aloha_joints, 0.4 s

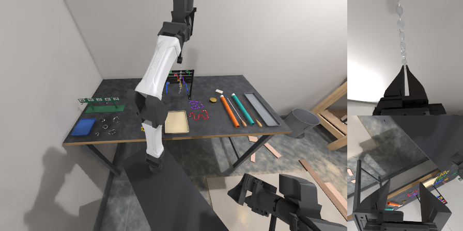R joints 43 -6 123 31 69 17, 246 -26 949, 12 60 -79, -56 70 44, 75. L joints -28 7 50 31 109 -1, 441 572 1364, 67 74 2, -74 67 1, 6. Camera 1 63 1505, 40 54 -74, 80 -60 0
[-0.497, 0.131, 0.877, 0.543, 1.909, -0.017, 0.08, 0.755, -0.104, 2.144, 0.545, 1.207, 0.301, 1.00]

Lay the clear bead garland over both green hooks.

[-0.750, 0.191, 0.866, 0.429, 1.687, -0.013, 0.04, 0.755, -0.104, 2.144, 0.545, 1.207, 0.301, 1.00]
